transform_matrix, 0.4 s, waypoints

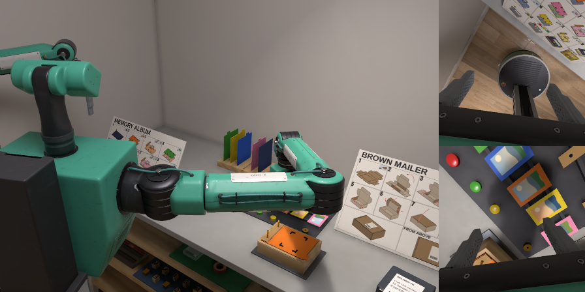R 507 -543 112, 0 0 -100, 62 -79 0, 92. L 454 211 394, 0 0 -100, 0 -100 0, 110. Base. Camera -703 -574 893, 87 20 -44, 22 -98 0
right matrix: 0.787 0.617 -0.001 0.507 0.617 -0.787 -0.002 -0.543 -0.002 0.000 -1.000 0.112; gripper: 0.092
left matrix: 1.000 0.000 -0.002 0.454 0.000 -1.000 0.001 0.211 -0.002 -0.001 -1.000 0.394; gripper: 0.110
base: 0.000 0.000 0.000

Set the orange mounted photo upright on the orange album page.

right matrix: 0.425 0.905 0.006 0.567 0.905 -0.425 0.002 -0.551 0.005 0.005 -1.000 0.058
left matrix: 1.000 0.001 -0.003 0.454 0.001 -1.000 0.000 0.211 -0.003 0.000 -1.000 0.394
